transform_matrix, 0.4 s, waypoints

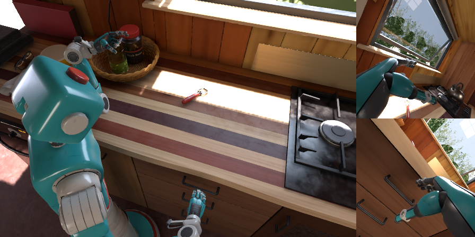R 322 -159 169, 23 40 -89, 62 64 45, 63, tips 10 -8 81, 14 69 82, 3 70 83, -8 70 80, -19 69 68. L 275 303 539, 65 -76 2, -73 -62 -28, 63, tips 10 8 81, 16 -69 82, 4 -70 83, -7 -26 44, -14 -25 40. Camera 160 -384 978, 27 56 -78, 90 -43 0
right matrix: -0.747 0.624 0.231 0.322 0.658 0.639 0.400 -0.159 0.102 0.450 -0.887 0.169; gripper: 0.063; thumb: 0.010 -0.008 0.081; index: 0.014 0.069 0.082; middle: 0.003 0.070 0.083; ring: -0.008 0.070 0.080; little: -0.019 0.069 0.068
left matrix: -0.231 -0.727 0.646 0.275 -0.166 -0.625 -0.763 0.303 0.959 -0.284 0.023 0.539; gripper: 0.063; thumb: 0.010 0.008 0.081; index: 0.016 -0.069 0.082; middle: 0.004 -0.070 0.083; ring: -0.007 -0.026 0.044; little: -0.014 -0.025 0.040

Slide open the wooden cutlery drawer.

right matrix: -0.756 0.629 0.179 0.316 0.627 0.620 0.472 -0.153 0.186 0.469 -0.863 0.172
left matrix: -0.231 -0.727 0.647 0.275 -0.167 -0.625 -0.762 0.304 0.959 -0.284 0.024 0.539; index: 0.015 -0.069 0.082; ring: -0.007 -0.026 0.045; little: -0.013 -0.025 0.040
